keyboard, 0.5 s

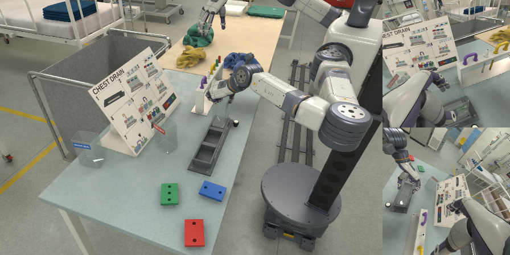R 101 373 1109, 0 100 0, -71 0 -70, 96, tips 15 -12 123, 21 106 124, 4 106 125, -13 107 122, -28 104 102. L 124 569 877, 14 91 38, 94 -1 -33, 50, tips 16 -12 124, 24 -78 125, 7 -78 125, -10 -43 56, -22 -42 51. Camera 724, 0 63 77, 100 0 0

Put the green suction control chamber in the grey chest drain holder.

L> f20 x15
